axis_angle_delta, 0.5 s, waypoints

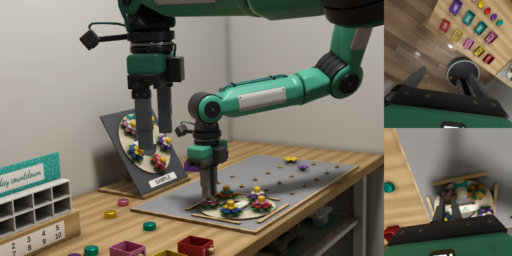R 484 -185 55, -1 0 -100, -42 -91 0, 16. L 467 363 310, 0 0 -100, 0 -100 0, 110. Base. Camera 236 1246 483, 19 -96 -18, -98 -19 -4

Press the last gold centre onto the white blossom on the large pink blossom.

right position: 0.0 0.1 0.0; rotation: -0.70 -0.66 -0.26 0.2; gripper: 3.1
left position: 0.0 0.0 0.0; rotation: 0.59 -0.81 0.08 0.1
base: 0.0 0.0 0.0
